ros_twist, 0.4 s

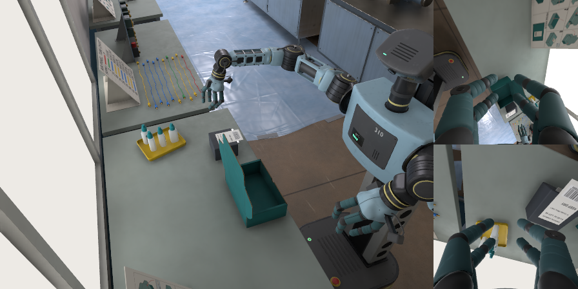R 510 -564 965, 33 0 -94, -30 95 -11, 36, tips 19 -26 131, 19 26 131, -19 26 131, -19 -26 131. L 417 281 1145, 40 -27 -88, 86 -21 46, 26, tips 19 21 131, 19 -21 131, -19 -21 131, -19 20 131. Base. Camera 805 597 1820, -19 -71 -68, -95 31 -6

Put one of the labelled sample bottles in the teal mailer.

right_twist: {linear: {x: 0.005, y: -0.026, z: -0.002}, angular: {x: 0.06, y: -0.01, z: -0.20}}
right_gripper: {position: 0.036}
right_thumb: {thumb_x: 0.000, thumb_y: 0.000, thumb_z: 0.000}
right_index: {index_x: 0.000, index_y: 0.000, index_z: 0.000}
right_middle: {middle_x: 0.000, middle_y: 0.000, middle_z: 0.000}
right_ring: {ring_x: 0.000, ring_y: 0.000, ring_z: 0.000}
left_twist: {linear: {x: 0.002, y: 0.000, z: -0.001}, angular: {x: 0.00, y: 0.00, z: 0.00}}
left_gripper: {position: 0.026}
left_thumb: {thumb_x: 0.000, thumb_y: 0.000, thumb_z: 0.000}
left_index: {index_x: 0.000, index_y: 0.000, index_z: 0.000}
left_middle: {middle_x: 0.000, middle_y: 0.000, middle_z: 0.000}
left_ring: {ring_x: 0.000, ring_y: 0.000, ring_z: 0.000}
cmd_vel: {linear: {x: 0.000, y: 0.000}, angular: {z: 0.000}}
